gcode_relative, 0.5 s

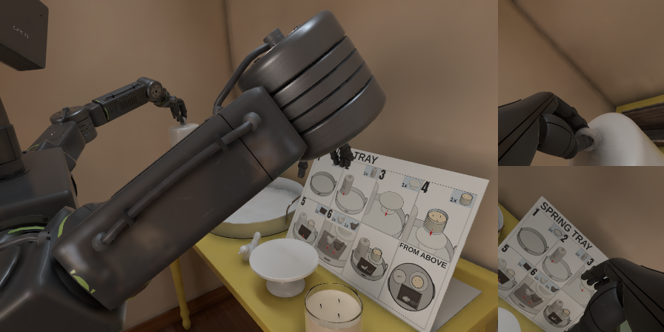R 568 -29 286, 0 0 -100, 100 0 0, 81, tips 13 -10 103, 18 89 104, 3 90 105, -11 90 102, -24 88 86. L 544 718 300, 24 19 -95, -75 -58 -31, 0, tips 13 -37 104, 18 -46 105, 3 -50 105, -10 -43 102, -24 -45 92. Base. Camera 139 -510 517, 46 83 -32, 86 -51 -10

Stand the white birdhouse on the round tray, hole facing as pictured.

T2 G91 G1 X5.8 Y-6.2 Z11.0 A0.0 B0.1 C-0.5 S0.0
